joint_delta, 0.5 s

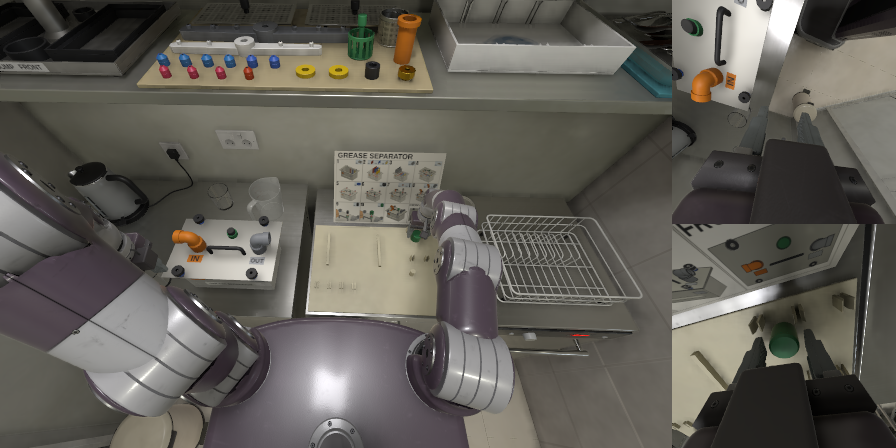R joints 13 87 16 33 0 45 -8, 567 -307 10, -1 0 -100, -9 -100 0, 55. L joints 54 -6 21 124 1 41 -136, 217 401 361, 1 0 -100, -99 -16 -1, 44. Torso joints 940. Base. Camera 14 2 904, 55 2 -83, 3 -100 0

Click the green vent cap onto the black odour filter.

R500507498496500498500460 B500500500
